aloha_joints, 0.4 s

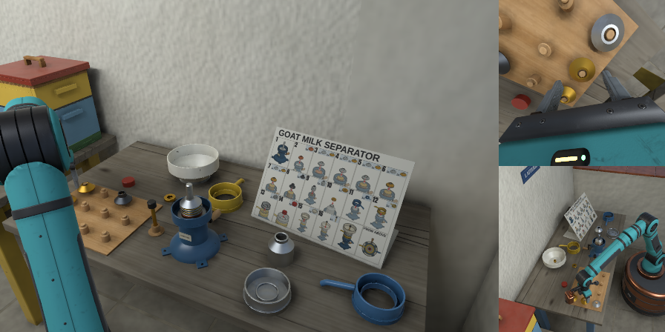R joints -52 24 88 0 68 8, 555 641 69, 0 -1 -100, -71 71 0, 74. Camera -103 -331 724, 79 35 -50, 41 -91 0
[-0.915, 0.414, 1.535, -0.004, 1.192, 0.132, 0.67]

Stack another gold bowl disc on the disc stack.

[-0.915, 0.418, 1.548, -0.003, 1.175, 0.131, 0.67]
